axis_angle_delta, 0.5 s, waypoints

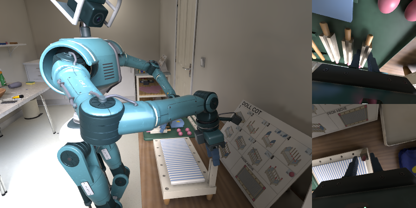R 531 -293 973, 23 3 -97, 15 -99 0, 36. L 350 181 815, -37 -6 -93, 16 -99 0, 21. Base. Camera 360 -794 1352, -4 94 -35, 100 4 0

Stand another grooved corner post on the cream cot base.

right position: -4.4 8.3 8.9; rotation: -0.12 -0.48 0.87 14.9
left position: 2.1 -3.4 8.0; rotation: -0.61 0.60 0.52 13.4; gripper: 0.0
